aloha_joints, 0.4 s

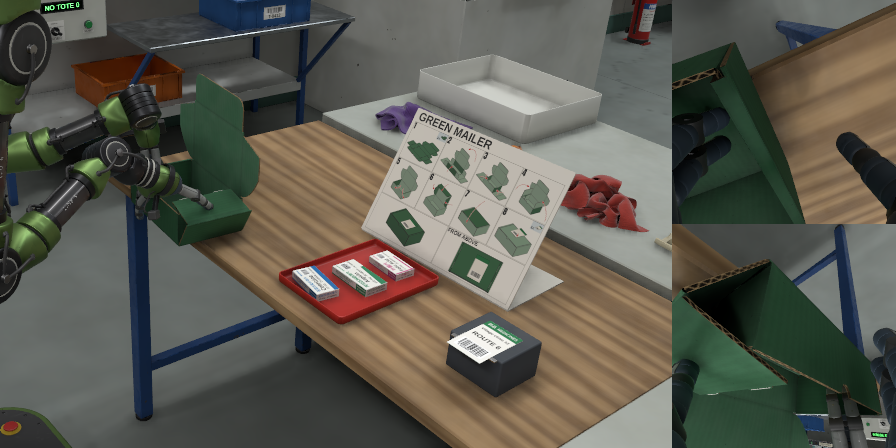R joints -23 -20 130 -34 -59 -99, 468 -94 857, 51 36 -78, -72 67 -16, 126, tips 0 -74 145, 12 74 147, -12 74 147. L joints -26 10 104 -52 -97 -104, 548 116 844, 22 11 -97, 46 86 21, 80, tips 0 49 145, 12 -48 146, -12 -48 146. Torso joints 564. Base. Camera -458 -1594 1748, 61 65 -46, 75 -65 7
[-0.462, 0.172, 1.812, -0.908, -1.694, -1.822, 0.63, 0.000, 0.049, 0.145, 0.012, -0.048, 0.146, -0.012, -0.048, 0.146, -0.403, -0.349, 2.263, -0.597, -1.033, -1.724, 1.00, 0.000, -0.074, 0.145, 0.012, 0.074, 0.147, -0.012, 0.074, 0.147, 0.564, 0.000, 0.000, 0.000]

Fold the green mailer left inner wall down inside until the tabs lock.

[-0.547, 0.068, 1.904, -0.967, -1.325, -2.162, 0.63, 0.000, 0.049, 0.145, 0.012, -0.048, 0.146, -0.012, -0.048, 0.146, -0.382, -0.342, 2.252, -0.550, -1.043, -1.748, 0.92, 0.000, -0.067, 0.148, 0.012, 0.073, 0.146, -0.012, 0.073, 0.147, 0.564, 0.000, 0.000, 0.000]
